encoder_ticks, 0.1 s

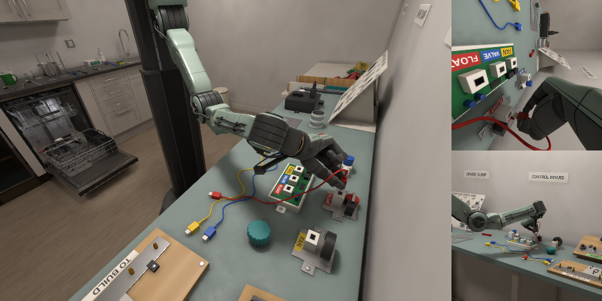R joints 6 46 60 57 -89 -137, 822 115 86, 69 37 -62, -50 86 -4, 6, tips 22 38 148, 21 72 150, 8 54 76, -14 51 67. Torso joints 612. Base. Camera 1008 -336 459, -72 42 -56, 54 84 -6
2117,2573,2726,2695,1034,484,6,22,38,148,21,72,150,8,54,76,-14,51,67,612,0,0,2048

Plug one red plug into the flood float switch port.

2119,2575,2711,2699,1043,481,0,22,49,145,23,61,146,8,53,76,-14,51,68,612,0,0,2048
